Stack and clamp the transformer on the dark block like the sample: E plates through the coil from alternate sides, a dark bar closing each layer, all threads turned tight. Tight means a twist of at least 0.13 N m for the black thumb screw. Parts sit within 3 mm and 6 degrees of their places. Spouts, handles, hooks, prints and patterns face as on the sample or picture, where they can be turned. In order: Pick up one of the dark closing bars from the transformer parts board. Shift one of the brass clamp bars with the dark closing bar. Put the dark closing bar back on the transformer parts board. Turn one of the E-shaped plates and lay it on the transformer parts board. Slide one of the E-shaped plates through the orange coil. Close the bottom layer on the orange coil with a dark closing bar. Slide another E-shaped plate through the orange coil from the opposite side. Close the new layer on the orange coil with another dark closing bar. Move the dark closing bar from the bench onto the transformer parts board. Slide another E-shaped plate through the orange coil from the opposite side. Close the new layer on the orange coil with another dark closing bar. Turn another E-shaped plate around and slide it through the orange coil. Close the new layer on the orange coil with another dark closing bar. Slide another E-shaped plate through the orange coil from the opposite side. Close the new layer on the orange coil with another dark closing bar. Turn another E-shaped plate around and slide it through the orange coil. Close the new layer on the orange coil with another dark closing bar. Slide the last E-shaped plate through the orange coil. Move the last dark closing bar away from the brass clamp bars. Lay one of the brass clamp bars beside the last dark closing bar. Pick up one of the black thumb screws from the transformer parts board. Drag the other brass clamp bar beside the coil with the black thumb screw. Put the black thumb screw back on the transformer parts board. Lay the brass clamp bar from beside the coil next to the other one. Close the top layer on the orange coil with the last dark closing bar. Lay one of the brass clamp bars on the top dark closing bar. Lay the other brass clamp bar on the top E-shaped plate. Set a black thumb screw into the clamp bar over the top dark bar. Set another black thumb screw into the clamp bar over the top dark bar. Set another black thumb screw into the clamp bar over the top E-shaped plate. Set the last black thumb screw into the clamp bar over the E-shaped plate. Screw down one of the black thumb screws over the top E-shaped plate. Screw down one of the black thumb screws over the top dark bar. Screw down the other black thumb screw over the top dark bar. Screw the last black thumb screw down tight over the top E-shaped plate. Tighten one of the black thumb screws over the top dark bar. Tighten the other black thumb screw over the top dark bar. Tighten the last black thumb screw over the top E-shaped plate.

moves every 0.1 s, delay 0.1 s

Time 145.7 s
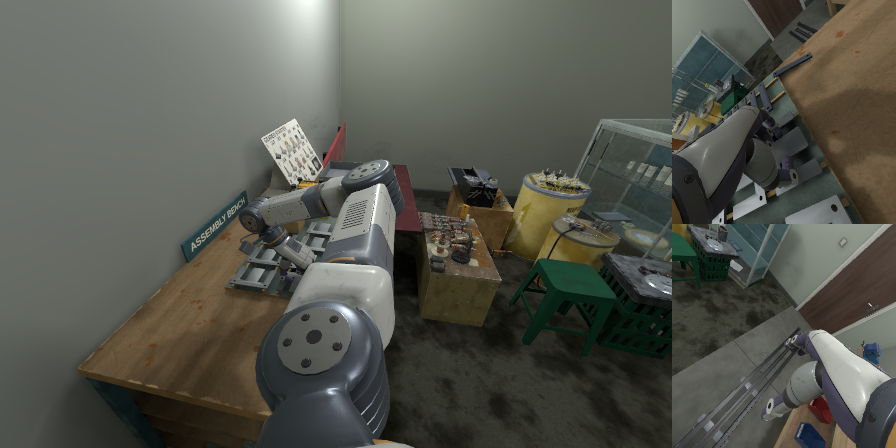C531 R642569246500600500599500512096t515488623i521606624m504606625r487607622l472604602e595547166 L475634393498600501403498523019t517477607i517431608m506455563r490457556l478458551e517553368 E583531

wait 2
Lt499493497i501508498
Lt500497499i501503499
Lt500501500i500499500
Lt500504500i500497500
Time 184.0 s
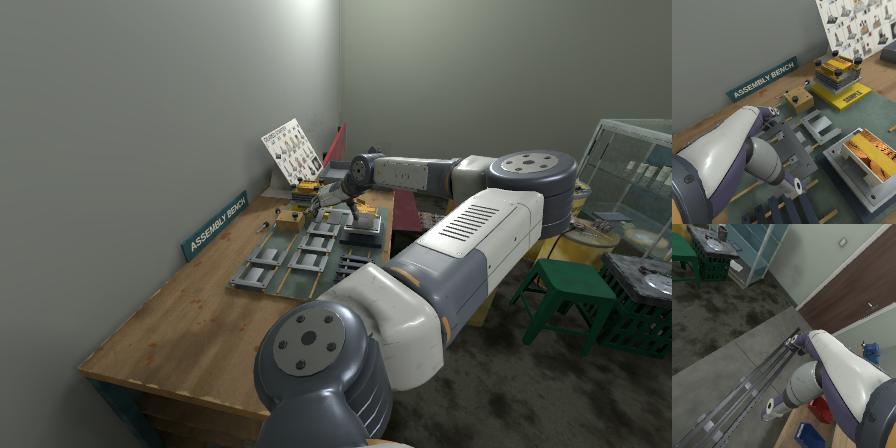C531 R642569246500600500599500512096t515488623i521606624m504606625r487607622l472604602e595547166 L503598431509594533593504463096t515509623i523379617m503390626r487394622l462378587e564539335 E583531

L531499544503500499500
L530499545503500499500
L531499546503500499500
L530500546503500499500
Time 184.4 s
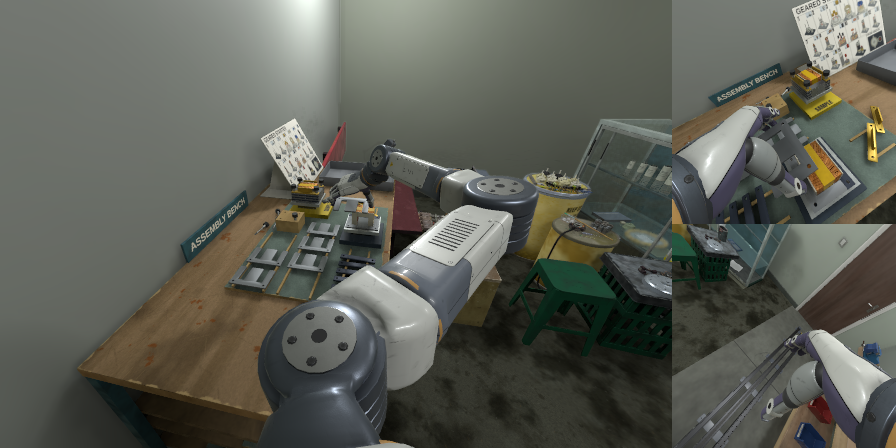C531 R642569246500600500599500512096t515488623i521606624m504606625r487607622l472604602e595547166 L515598450510593536593505464096t515509623i523379617m503390626r487394622l462378587e560550343 E583531

L530500546504500499500e468517529
L523501539e463509529
L515501531
L509502525
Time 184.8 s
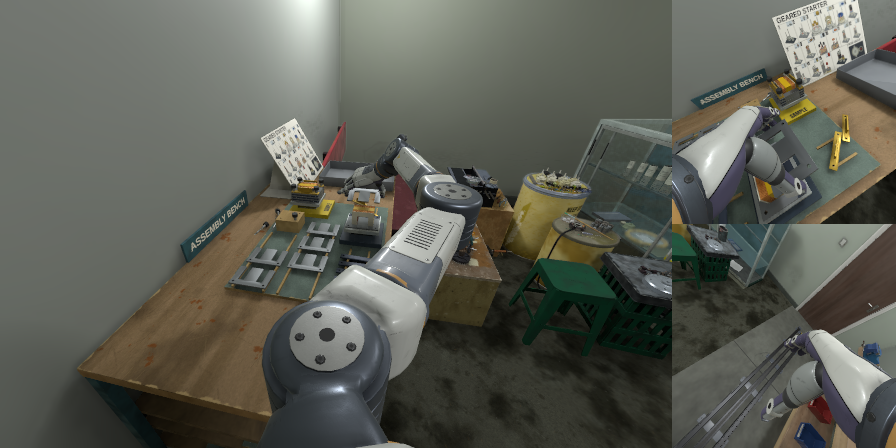C531 R642569246500600500599500512096t515488623i521606624m504606625r487607622l472604602e595547166 L526598468510591539593506465096t515509623i523378617m503390626r487394622l462378587e547557354 E583531

L506504517502501499500
L503507509
L503510503502501499500
L501513500
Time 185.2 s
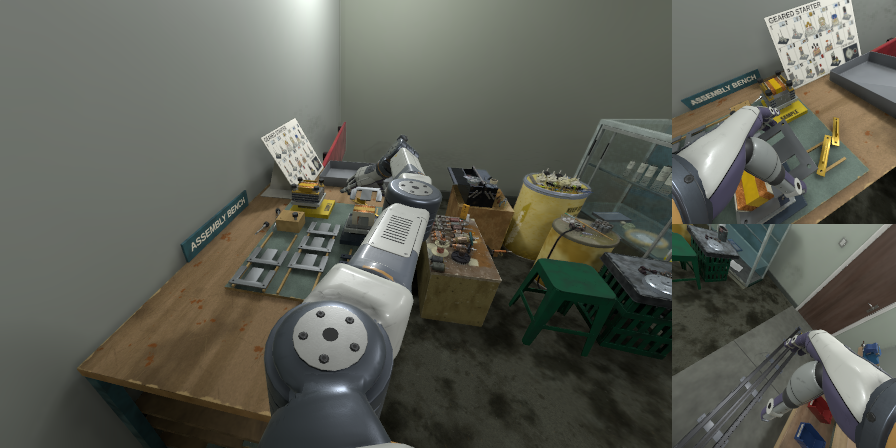C531 R642568246500600500599500512096t515488623i521606624m504606625r487607622l472604602e595547166 L528601474510591541593506464096t515509623i523378617m503390626r487394622l462378587e533559362 E583531

L501515500
L500515500
L499516500
L500516499501500500500
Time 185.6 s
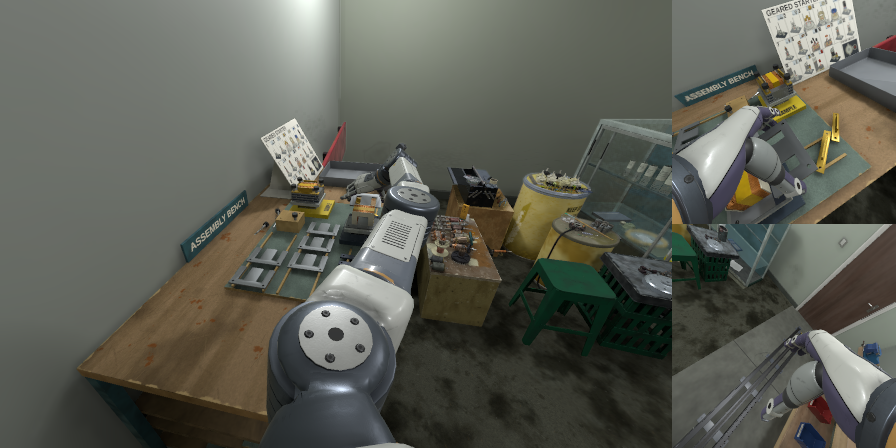C531 R642569246500600500599500512096t515488623i521606624m504606625r487607622l472604602e595547166 L528608474511590542593505464096t515509623i523378616m503390626r487394622l462378587e533563362 E583531

L500513498
L500510497499500500500
L499506497
L499503498
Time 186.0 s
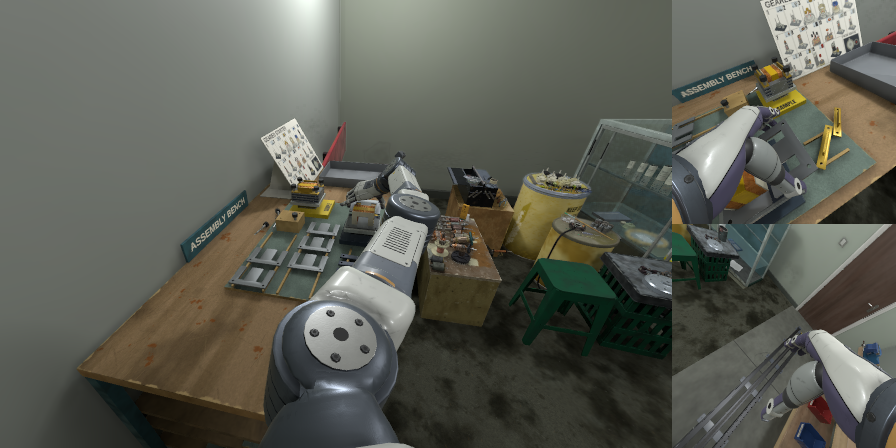C531 R642569246500600500599500512096t515488623i521606624m504606625r487607622l472604602e595547166 L528613474511590542593505464096t515509623i523378616m503390626r487394622l462378587e533567362 E583531

L500501499499500500500
hold
hold
hold
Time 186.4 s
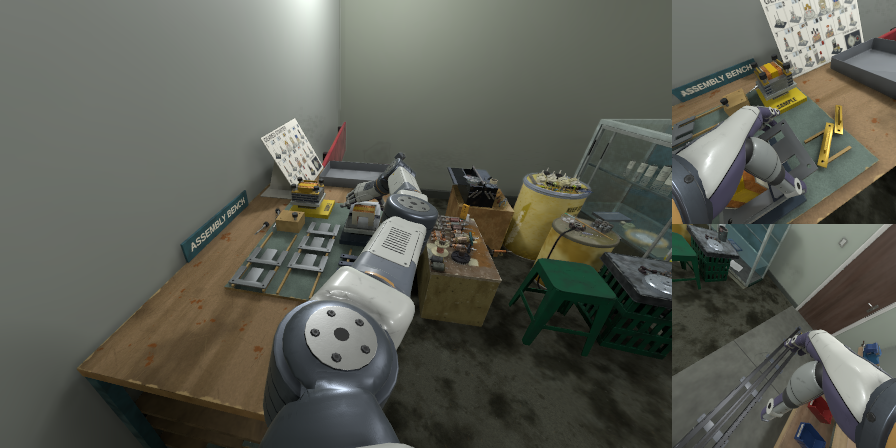C531 R642569246500600500599500512096t515488623i521606624m504606625r487607622l472604602e595547166 L528614473511591541593505464096t515509623i523378616m503390626r487394622l462378587e532567362 E583531

hold
hold
L500498499
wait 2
L500499500
hold
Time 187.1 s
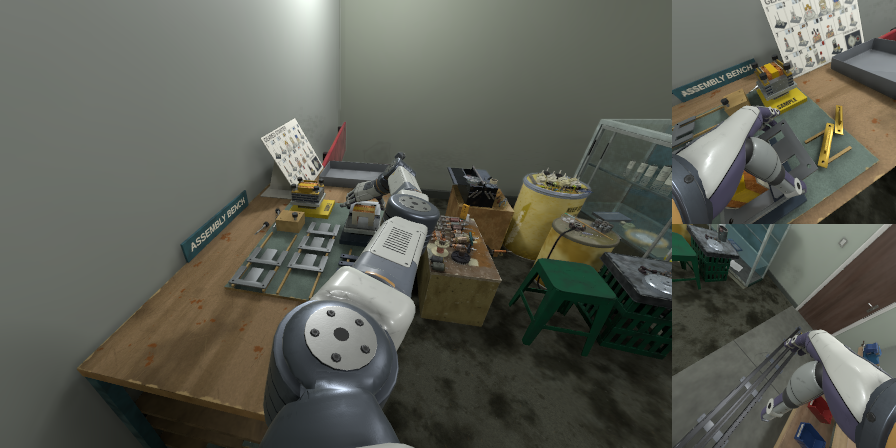C531 R642569246500600500599500512096t515488623i521606624m504606625r487607622l472604602e595547166 L528614473511591541593505464096t515509623i523378616m503390626r487394622l462378587e533567362 E583531

hold
L499500498499500501500
L499501496498500502500
L500501495497500502500
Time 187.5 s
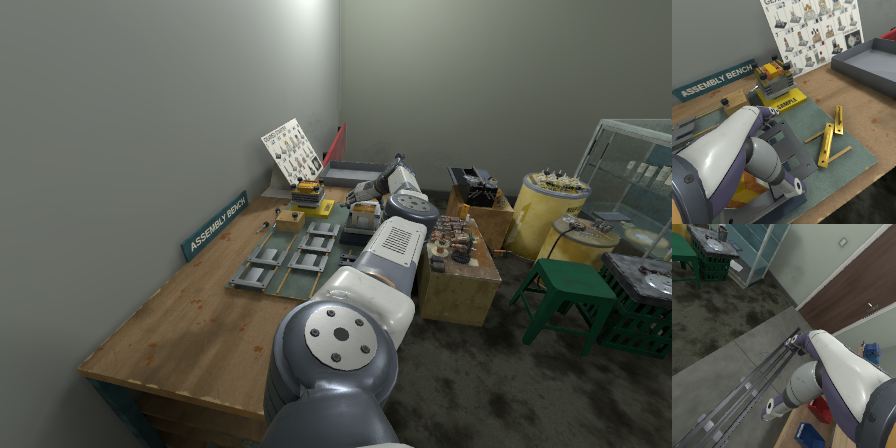C531 R642569246500600500599500512096t515488623i521606624m504606625r487607622l472604602e595547166 L528614473510591540593505464096t515509623i523378616m503390626r487394622l462378587e533567362 E583531

L500501494496500502500
L499501492494500501500
L498502490493500501500
L497502487491500502500
